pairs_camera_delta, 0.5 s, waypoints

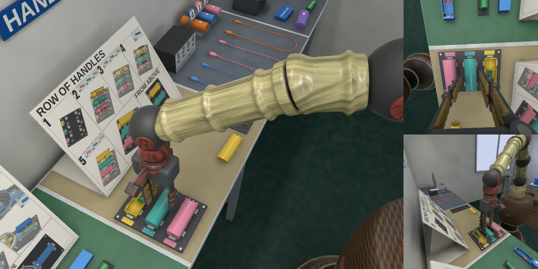R -102 158 882, -3 62 79, -89 -37 26, 46. Camera 864, 2 -62 -79

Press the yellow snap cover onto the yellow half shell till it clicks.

position x=+31 y=-43 z=+1 rotation rx=+2.6 ry=-6.6 rz=+5.9
